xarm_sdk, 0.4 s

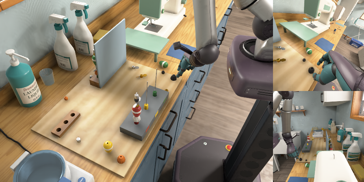R 326 -53 937, 34 -1 -94, 0 -100 0, 18, tips 15 24 124, 15 69 126, 6 44 74, -10 40 66, -21 39 59. Base. Camera 338 780 1608, 15 -70 -70, -98 -22 0
arm.set_servo_cartesian([326.4, -52.8, 937.4, 179.7, -19.7, -0.1])
arm.set_gripper_position(155)
arm.move_thumb(14.9, 23.9, 124.3)
arm.move_index(15.2, 69.3, 125.7)
arm.move_middle(6.1, 43.6, 74.3)
arm.move_ring(-9.5, 40.1, 66.2)
arm.move_little(-20.9, 38.9, 59.2)
base.move(0.0, 0.0, 0.0)

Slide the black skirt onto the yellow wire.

arm.set_servo_cartesian([342.7, -54.6, 906.7, 179.7, -19.7, -0.1])
arm.set_gripper_position(160)
arm.move_thumb(15.0, 23.2, 124.2)
arm.move_index(15.0, 70.0, 125.7)
arm.move_middle(6.5, 43.7, 73.8)
arm.move_little(-20.7, 38.8, 59.3)
base.move(-0.1, 0.1, 0.0)
